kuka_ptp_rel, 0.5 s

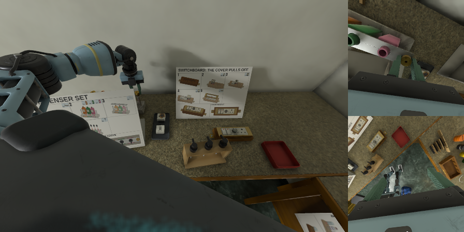R joints -2 139 35 86 135 -97 23, 438 -358 498, 0 0 -100, 0 -100 0, 110. L joints 108 58 -100 74 -88 80 -128, 543 460 148, 0 1 -100, 57 -82 0, 27. Torso joints 471. Base. Head 25 50. Camera 141 32 585, 58 27 -77, 42 -91 0

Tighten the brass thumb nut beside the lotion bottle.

L: PTP_REL {A1 -0.15, A2 -0.07, A3 0.20, A4 -0.37, A5 0.22, A6 0.12, A7 -3.07}
L: GRIP(39.6)
